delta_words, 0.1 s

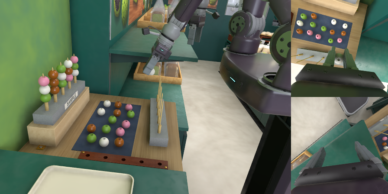R 262 191 1127, 0 100 0, -50 0 -87, 94. L 30 279 869, -44 90 0, 2 1 100, 28. Base. Camera 450, 4 42 91, 100 -9 0

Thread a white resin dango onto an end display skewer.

R right 0 tipaway 0 L right 41 up 6 away 33 tipaway 0 close 27 B500500500
